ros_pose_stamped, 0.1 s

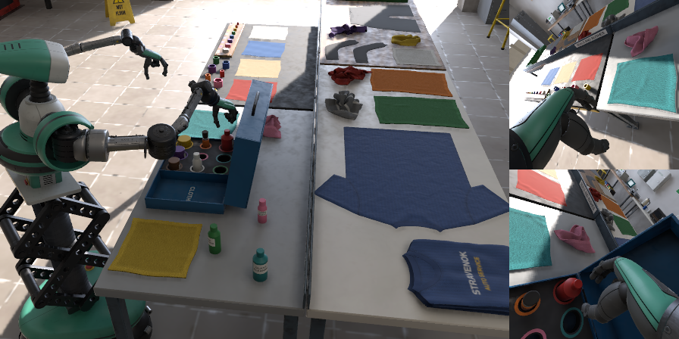R 692 -157 980, 2 -1 -100, 100 0 2, 48, tips 15 16 124, 24 78 125, 6 78 125, -10 41 66, -22 39 59. L 633 313 1040, 0 0 -100, -99 11 0, 66, tips 15 -6 125, 23 -88 126, 6 -87 126, -10 -40 66, -22 -39 59. Base. Camera -284 -1634 2002, 50 64 -58, 79 -61 0
right_pose: {position: {x: 0.6923, y: -0.1575, z: 0.9805}, orientation: {x: 0.706, y: 0.708, z: 0.003, w: 0.008}}
right_gripper: {position: 0.0476}
right_thumb: {thumb_x: 0.0148, thumb_y: 0.0157, thumb_z: 0.1242}
right_index: {index_x: 0.0235, index_y: 0.0780, index_z: 0.1251}
right_middle: {middle_x: 0.0063, middle_y: 0.0784, middle_z: 0.1254}
right_ring: {ring_x: -0.0096, ring_y: 0.0406, ring_z: 0.0663}
right_little: {little_x: -0.0215, little_y: 0.0391, little_z: 0.0593}
left_pose: {position: {x: 0.6333, y: 0.3125, z: 1.0399}, orientation: {x: 0.667, y: -0.745, z: 0.001, w: 0.002}}
left_gripper: {position: 0.0665}
left_thumb: {thumb_x: 0.0152, thumb_y: -0.0058, thumb_z: 0.1246}
left_index: {index_x: 0.0234, index_y: -0.0876, index_z: 0.1258}
left_middle: {middle_x: 0.0062, middle_y: -0.0870, middle_z: 0.1257}
left_ring: {ring_x: -0.0097, ring_y: -0.0403, ring_z: 0.0658}
left_little: {little_x: -0.0216, little_y: -0.0392, little_z: 0.0594}
base: {forward: 0.0000, left: 0.0000, turn_left: 0.000}

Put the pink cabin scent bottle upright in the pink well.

right_pose: {position: {x: 0.6552, y: -0.1878, z: 0.9821}, orientation: {x: 0.706, y: 0.708, z: 0.002, w: 0.006}}
right_gripper: {position: 0.0478}
right_thumb: {thumb_x: 0.0149, thumb_y: 0.0154, thumb_z: 0.1242}
right_index: {index_x: 0.0235, index_y: 0.0782, index_z: 0.1251}
right_middle: {middle_x: 0.0063, middle_y: 0.0785, middle_z: 0.1254}
right_ring: {ring_x: -0.0096, ring_y: 0.0406, ring_z: 0.0664}
right_little: {little_x: -0.0211, little_y: 0.0393, little_z: 0.0585}
left_pose: {position: {x: 0.6331, y: 0.3118, z: 1.0402}, orientation: {x: 0.667, y: -0.745, z: 0.000, w: 0.002}}
left_gripper: {position: 0.0666}
left_thumb: {thumb_x: 0.0147, thumb_y: -0.0058, thumb_z: 0.1246}
left_index: {index_x: 0.0234, index_y: -0.0878, index_z: 0.1258}
left_middle: {middle_x: 0.0061, middle_y: -0.0872, middle_z: 0.1258}
left_ring: {ring_x: -0.0097, ring_y: -0.0402, ring_z: 0.0659}
left_little: {little_x: -0.0214, little_y: -0.0394, little_z: 0.0591}
base: {forward: -0.0001, left: -0.0001, turn_left: 0.000}
